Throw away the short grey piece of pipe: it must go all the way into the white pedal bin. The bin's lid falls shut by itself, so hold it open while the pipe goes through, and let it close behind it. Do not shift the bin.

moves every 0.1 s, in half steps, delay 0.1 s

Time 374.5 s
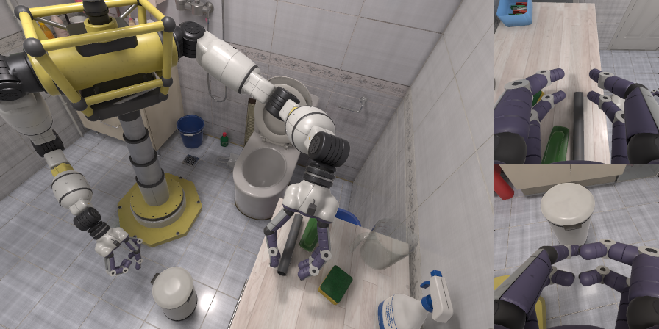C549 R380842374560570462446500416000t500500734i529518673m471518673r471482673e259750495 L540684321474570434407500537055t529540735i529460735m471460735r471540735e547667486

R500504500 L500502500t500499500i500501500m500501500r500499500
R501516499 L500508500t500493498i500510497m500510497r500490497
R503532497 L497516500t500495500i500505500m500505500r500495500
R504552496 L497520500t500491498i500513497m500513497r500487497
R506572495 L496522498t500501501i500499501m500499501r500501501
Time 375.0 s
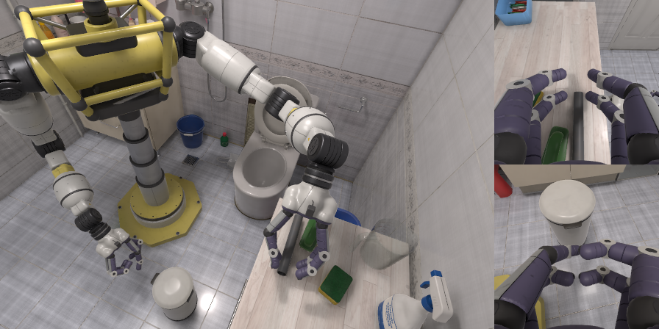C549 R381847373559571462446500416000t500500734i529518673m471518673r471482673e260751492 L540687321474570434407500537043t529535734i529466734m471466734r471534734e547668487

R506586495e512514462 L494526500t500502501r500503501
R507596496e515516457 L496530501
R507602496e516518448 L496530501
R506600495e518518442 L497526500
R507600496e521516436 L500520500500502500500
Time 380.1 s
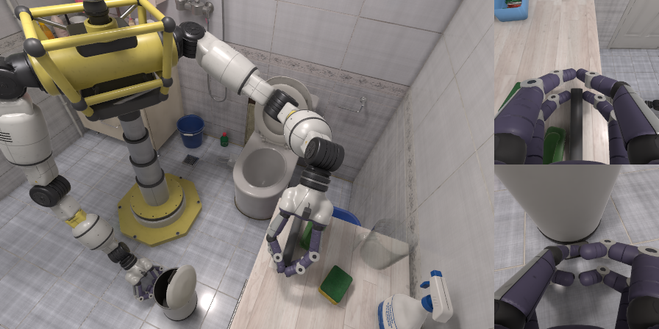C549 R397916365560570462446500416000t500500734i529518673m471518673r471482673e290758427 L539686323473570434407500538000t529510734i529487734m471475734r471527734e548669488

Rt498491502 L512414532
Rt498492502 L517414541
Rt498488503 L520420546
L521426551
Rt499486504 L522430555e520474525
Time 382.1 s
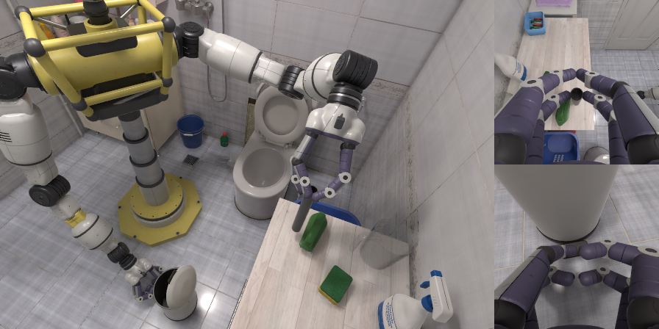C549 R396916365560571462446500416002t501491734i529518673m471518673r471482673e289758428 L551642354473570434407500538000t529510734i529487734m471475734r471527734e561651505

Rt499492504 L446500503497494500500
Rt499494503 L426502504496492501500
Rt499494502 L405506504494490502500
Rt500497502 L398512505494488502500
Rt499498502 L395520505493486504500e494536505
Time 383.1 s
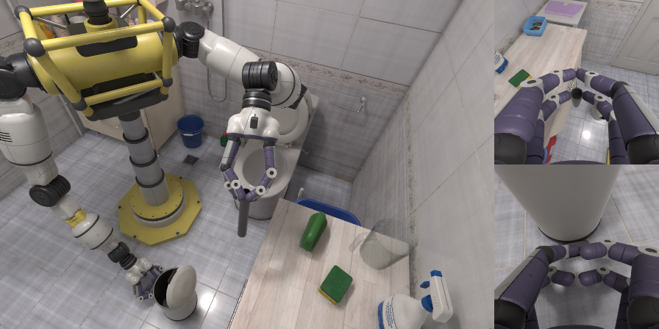C549 R397916365560571462446500416000t501499734i529518673m471518673r471482673e290758428 L501653356494561421400501508000t529510734i529487734m471475734r471527734e558668506

L403562506496480501500
Rt499502500 L410566508497480500500
Rt499500501 L412570506497480500500
Rt499498501 L412572506499480501500
Rt499497501 L417572507500482500500
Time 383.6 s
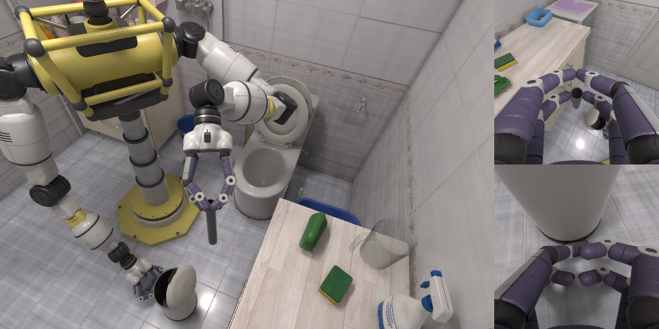C549 R396916365560571462446500416000t500504733i529518673m471518673r471482673e290758428 L477671358511557418401500487000t529510734i529487734m471475734r471527734e546681493

L416574508500482500500
Rt499497502 L417576507503482500500e447520440
Rt499497502 L416578508503482500500e464476436
Rt500496502 L420578507504484499500e474446432
L423580510506486500500e470438427
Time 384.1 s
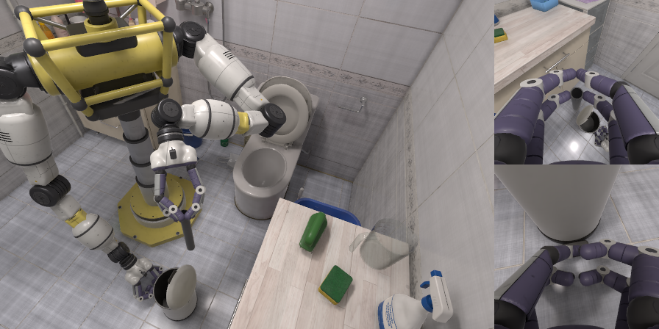C549 R396916365560570462446500416000t500503733i529518673m471518673r471482673e290758428 L455692361526555421405500469000t529510734i529487734m471475734r471527734e534682476

Rt500495502 L423580510508486503500e462436424
L426582510508486503500e452438422
Rt499494502 L430580509508488503500e443440425
L430586509508488503500e436442426
Rt499493503 L434586508508488503500e433446431
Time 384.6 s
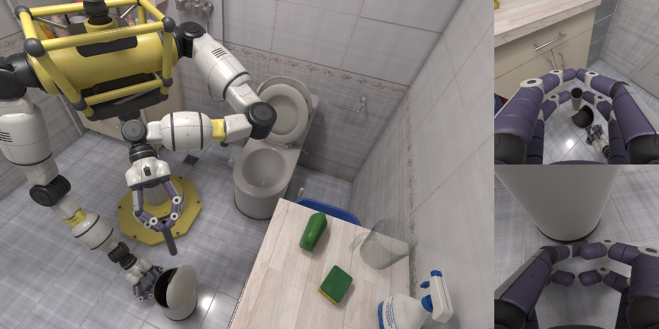C549 R396916365560570462446500416000t501502733i529518673m471518673r471482673e290758428 L435715364537557426410500456000t529510734i529487734m471475734r471527734e518667455

L436590506507488505500e425448433
L442592504507490505500e423452440
Rt499493503 L447594504507490505500e415456444
L456596502505490503500e416476454
L459602499504492502500t500499499e424520472
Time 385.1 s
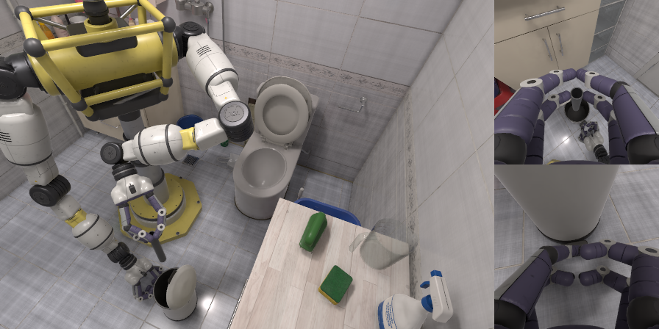C549 R396916365560570462446500416000t500502733i529518673m471518673r471482673e290758428 L420741365545557432416500445000t529510734i529487734m471475734r471527734e493656438

L470604497503492500500e440558489
Rt499492503 L479606495500492500500
L483608493496496498500
Rt499492504 L489608491495498497500
L495606491496498498500
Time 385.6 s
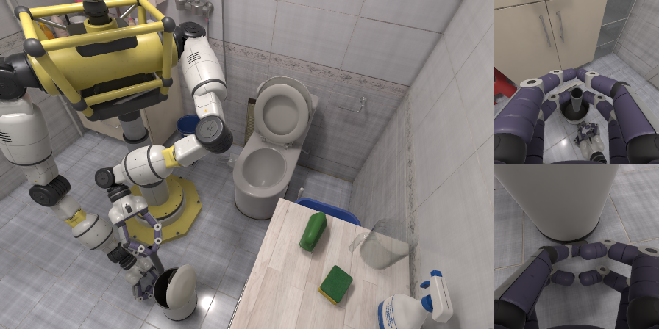C549 R396916365560571462446500416000t500501734i529518673m471518673r471482673e289758428 L415767363552554434421501439000t529510734i529487734m471475734r471527734e478670436

L498602491496500498500
L499596493497502500500t500498500
L499592493499504501500
Rt499491504 L499588496
L499584496500506503500
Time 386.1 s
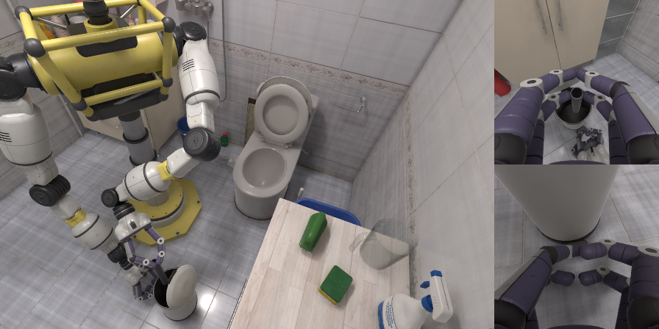C549 R396916365560571462446500416000t500502734i529518673m471518673r471482673e289758428 L415794360556549433423501437000t529510734i529487734m471475734r471527734e465688440

L502584496501506504500
Rt499490504 L504582496505506506500e492530515
L509580495507506507500e498522513
L513580494509504508500
L516578494511504509500
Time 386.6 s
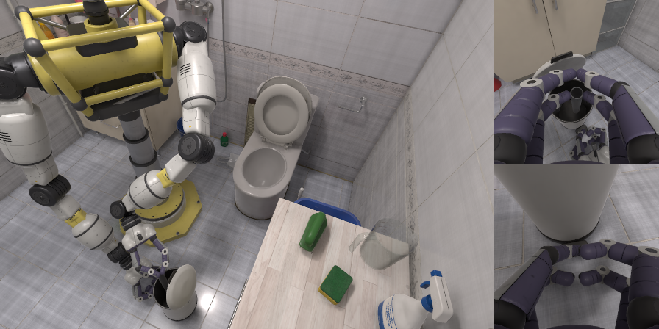C549 R396916365560571462446499416000t500502734i529518673m471518673r471482673e289758428 L416819358553552433421501438000t529510734i529487734m471475734r471527734e457701446

Rt500489504 L519574491512504511500
L522572489512502511500
L525568486512502511500
L526564487512502513500
L528560486512500513500
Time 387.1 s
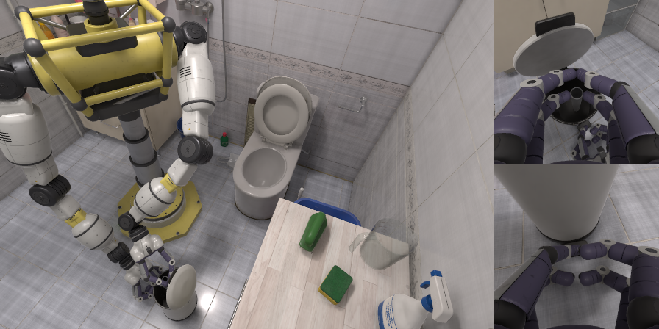C549 R396916365559571462446500416000t501500735i529518673m471518673r471482673e289758428 L421836354550561438422501438000t529510734i529487734m471475734r471527734e456706450

Rt499491503 L528556486512500511500
L526552487512502511500
Rt498491503 L525544489509500510500
L520534490508500509500
Rt498492503 L512522495t500502499i500499499m500502499r500497499
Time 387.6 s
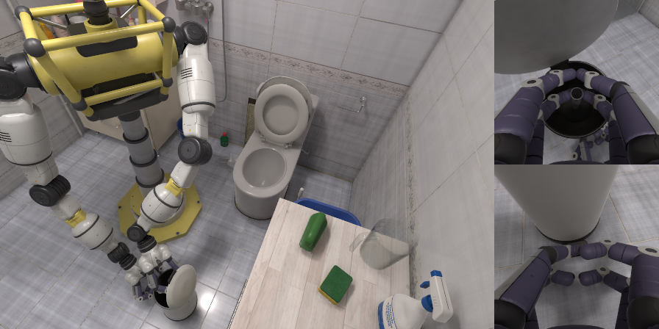C549 R396916365560570461446500416000t500499734i529518673m471518673r471482673e289758428 L428851350545571446423500436000t529510734i529487734m471475734r471527734e454712453

Rt499493503 Lt500512500i500490500m500498500r500501499
Lt500517500i500483501m500495500r500504500
Lt500518501i500483501m500494500r500505500
Rt499494503
hold
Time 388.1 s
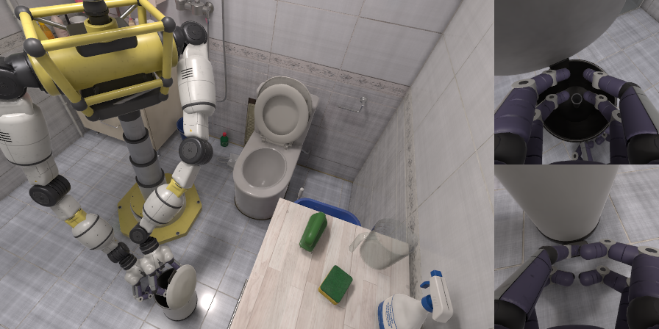C549 R396916365560570462446500416000t500500734i529518673m471518673r471482673e290758428 L429852350544571446422500437035t529530735i529470735m471469734r471531734e456712454

Lt500502500
hold
hold
L493490507
L485476513499500499500
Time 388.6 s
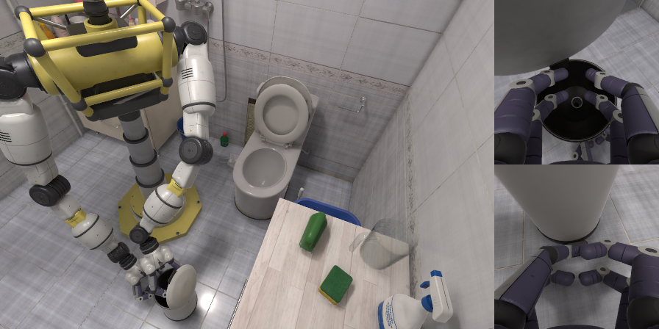C549 R396916365560570462446500416000t500501734i529518673m471518673r471482673e289758428 L429852350544571446422500437038t529532735i529468735m471468734r471532734e456712454

L473460521497500497500
L463446530496500496500
L458430534495500494500
L457420536495500494500t500506500i500494500m500494500r500506500
L460414530496500493500t500518500i500482500m500482500r500518500
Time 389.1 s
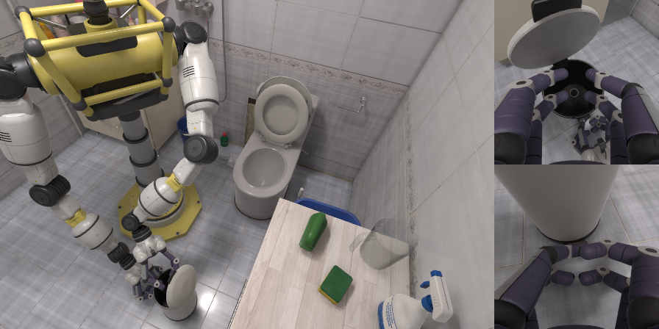C549 R396916365560570462446500416000t500501734i529518673m471518673r471482673e289758428 L419834359545568441421499439041t529533735i529467735m471467734r471533734e464704449

L463410525496500493500t500522500i500478500m500478500r500523500
L470408521498502494500i500483500r500517500
R503504503 L475400517498504494500e512444471
R503502503t499492502 L487398509498504494500
R504500504 L493398504498506494500
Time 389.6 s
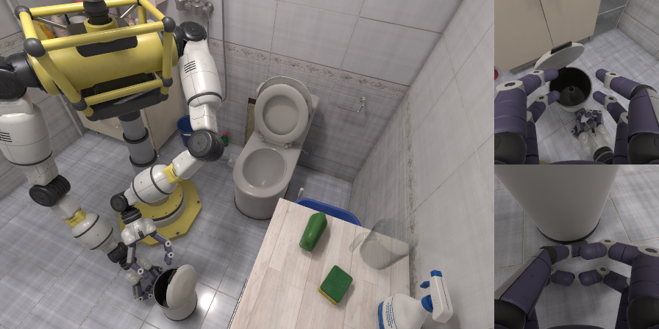C549 R396916365560570462446500416000t500500735i529518673m471518673r471482673e290758428 L411807364543564436418499443084t529555735i529445735m471445734r471555734e470689442

R504496504 L503400500498506494500
R503492503t499498501 L510396496499508496500
R501490501 L510404494500508497500
R500488503 L510420494499506496500
R500488503t501504498 L506440495497504497500
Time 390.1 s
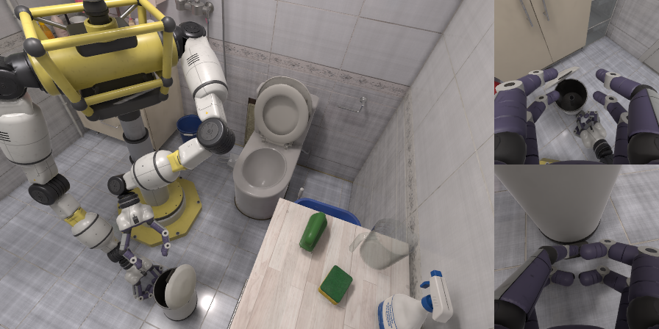C549 R397914365560571462447500416000t499495736i529518673m471518673r471482673e288758430 L412783364538563432413499450084t529555735i529445735m471445734r471555734e480674438

R500486500t501504498 L506462498
R500490500t501503499 L506480498
R500490500
R501492501t500501501
R500492500
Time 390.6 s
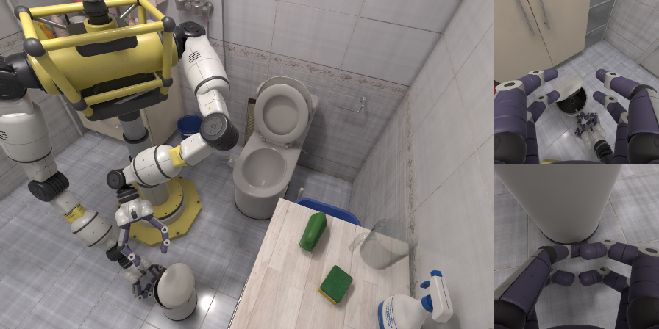C549 R397911365560571462446500416000t500499735i529518673m471518673r471482673e284759436 L413776363538562431413500451084t529555735i529445735m471445734r471555734e483667437

R500490500
R500488500
R497480503
R490470506
R477452510
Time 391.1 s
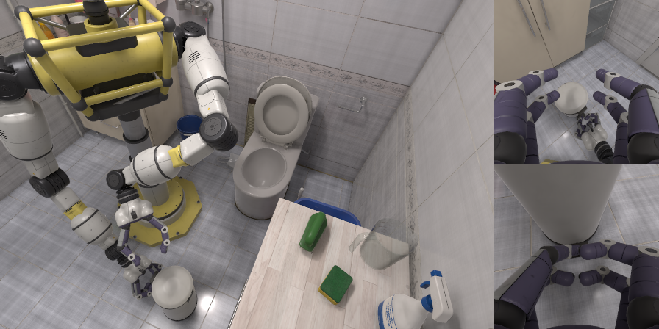C549 R395906366560571463447500415000t500500735i529518673m471518673r471482673e281760445 L413776363538562431413500451084t529555735i529445735m471445734r471555734e483668437

R465438515
R454434517
R452434518
R465446515
R477462510
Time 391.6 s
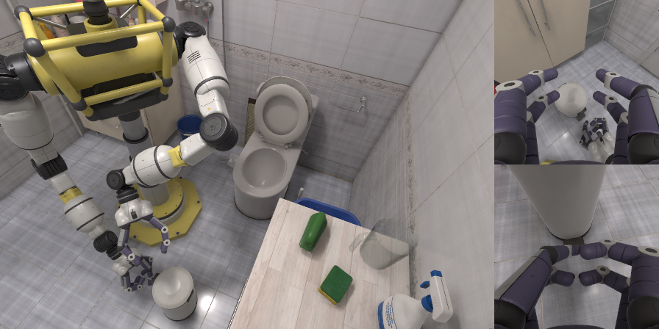C549 R384889371559572463447500416000t500500735i529518673m471518673r471482673e268758469 L413776363538562431413500451084t529555735i529445735m471445734r471555734e483668437

R493482504
hold
hold
R501500501
hold
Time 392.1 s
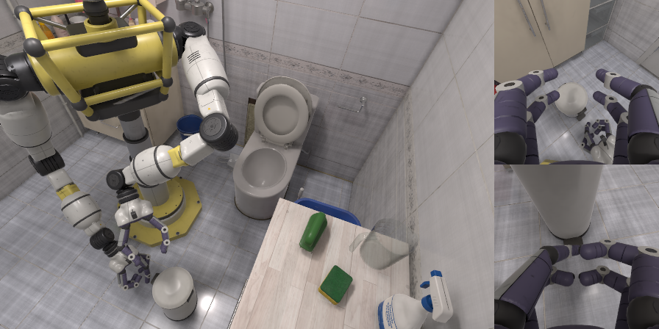C549 R382887371560571462446500416000t500500735i529518673m471518673r471482673e266757470 L413776364538562431413500451084t529555735i529445735m471445734r471555734e483668437

hold
R503500500
R504500502
hold
hold
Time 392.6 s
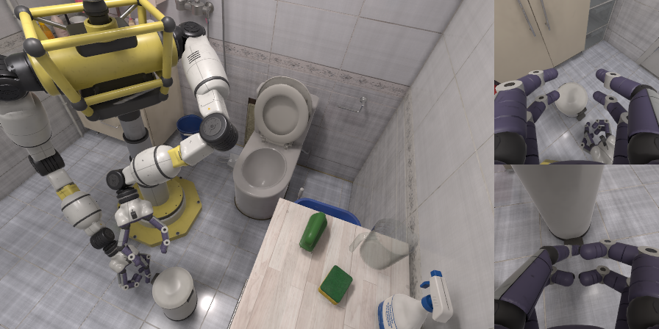C549 R383887371560571462446500416000t500500735i529518673m471518673r471482673e266757470 L413776363539562431413500451084t529555735i529445735m471445734r471555734e483668437

hold
hold
hold
hold
hold
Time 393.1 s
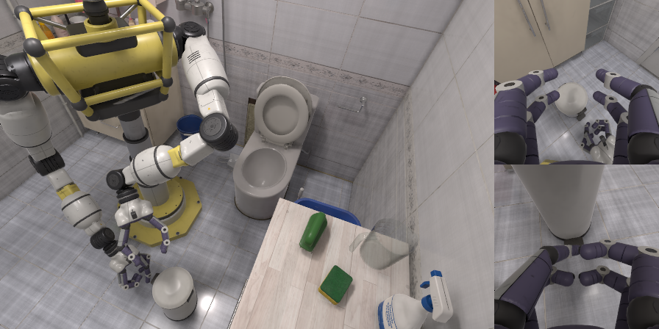C549 R383887371560571462446500416000t500500735i529518673m471518673r471482673e266757470 L413776363539562431413500451084t529555735i529445735m471445734r471555734e483668437

hold
hold
hold
hold
hold
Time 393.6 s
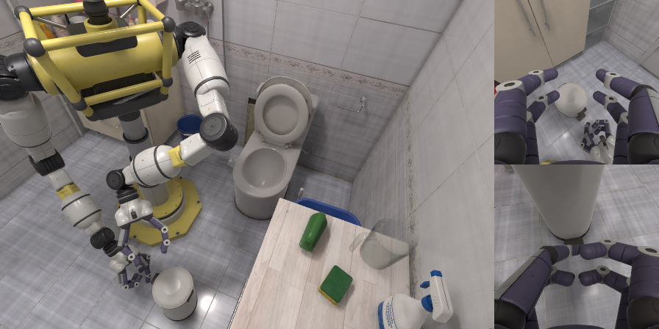C549 R383887371560571462446500416000t500500735i529518673m471518673r471482673e266757470 L413776363539562431413500451084t529555735i529445735m471445734r471555734e483668437

hold
hold
hold
hold
hold
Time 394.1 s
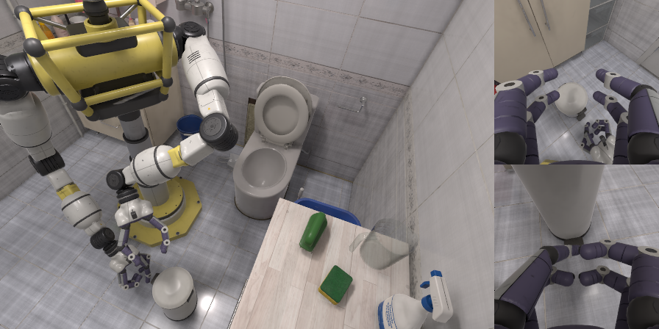C549 R383887371560571462446500416000t500500735i529518673m471518673r471482673e266757470 L413776363539562431413500451084t529555735i529445735m471445734r471555734e483668437

done
